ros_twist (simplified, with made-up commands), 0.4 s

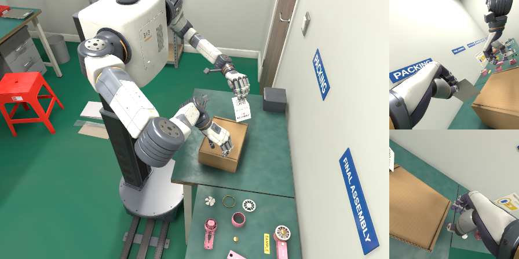R 434 -83 143, 4 0 -100, 100 7 4, 36, tips 15 21 124, 21 72 125, 4 72 125, -13 73 122, -28 75 109. L 432 186 199, 54 -55 -64, -44 47 -77, 0, tips 15 -43 124, 20 -53 126, 4 -54 125, -12 -49 121, -28 -50 110. Base. Camera 600 -735 965, -26 63 -73, 92 39 1

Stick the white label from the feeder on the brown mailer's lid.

right_twist: {linear: {x: 0.000, y: 0.000, z: 0.000}, angular: {x: 0.00, y: 0.00, z: 0.00}}
right_gripper: {position: 0.036}
right_thumb: {thumb_x: 0.000, thumb_y: 0.000, thumb_z: 0.000}
right_index: {index_x: 0.000, index_y: 0.000, index_z: 0.000}
right_middle: {middle_x: 0.000, middle_y: 0.000, middle_z: 0.000}
right_ring: {ring_x: 0.000, ring_y: 0.000, ring_z: 0.000}
right_little: {little_x: 0.000, little_y: 0.000, little_z: 0.000}
left_twist: {linear: {x: -0.008, y: -0.145, z: -0.001}, angular: {x: 0.05, y: 0.03, z: -0.71}}
left_gripper: {position: 0.000}
left_thumb: {thumb_x: -0.001, thumb_y: 0.002, thumb_z: 0.002}
left_index: {index_x: 0.000, index_y: 0.000, index_z: 0.000}
left_middle: {middle_x: 0.000, middle_y: 0.000, middle_z: 0.000}
left_ring: {ring_x: 0.000, ring_y: 0.000, ring_z: 0.000}
left_little: {little_x: 0.000, little_y: 0.000, little_z: 0.000}
cmd_vel: {linear: {x: 0.000, y: 0.000}, angular: {z: 0.000}}
